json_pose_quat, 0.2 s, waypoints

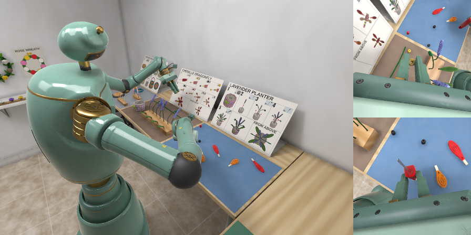R 464 -113 100, 35 49 -80, 82 -57 1, 19. L 553 239 225, 32 -54 -78, -86 -50 0, 14. Base. Camera 134 -782 688, 32 79 -51, 92 -39 -2
{"right": {"position": [0.464, -0.113, 0.100], "rotation": [0.143, -0.839, -0.441, -0.283], "gripper": 0.019}, "left": {"position": [0.553, 0.239, 0.225], "rotation": [0.163, 0.819, -0.471, 0.286], "gripper": 0.014}, "base": [0.000, 0.000, 0.000]}

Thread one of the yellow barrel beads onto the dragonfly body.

{"right": {"position": [0.464, -0.113, 0.099], "gripper": 0.001}, "left": {"position": [0.543, 0.188, 0.234], "rotation": [0.180, 0.788, -0.520, 0.276], "gripper": 0.000}}
